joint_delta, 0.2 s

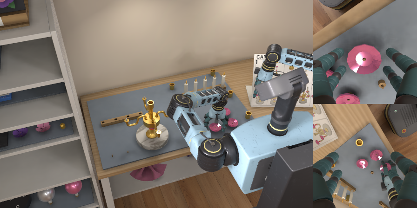R joints 111 57 -100 108 104 -89 -94, 463 -220 238, 5 8 -100, -81 59 0, 88, tips 19 -52 131, 19 52 132, -19 51 131, -19 -52 132. L joints 90 9 -111 79 -86 70 130, 473 -6 38, 0 0 -100, 50 87 0, 70, tips 19 43 131, 19 -43 131, -19 -44 131, -19 43 131. Torso joints 645. Base. Camera -555 615 1285, 70 -21 -68, -30 -95 -3

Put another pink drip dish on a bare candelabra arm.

R500500500500500500500501t500500500i500501500m500500500r500500500 L496498498498497496501501t500500500i500500500m500500500r500500500
